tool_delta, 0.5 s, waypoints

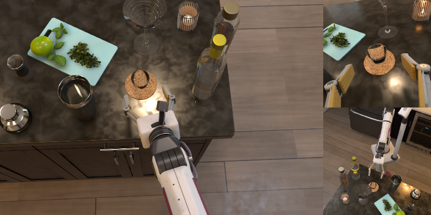R -25 961 378, -23 53 82, 96 0 27, 100. Camera 2115, 2 94 34, 100 -2 0

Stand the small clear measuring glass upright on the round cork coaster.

R503500491500500500500
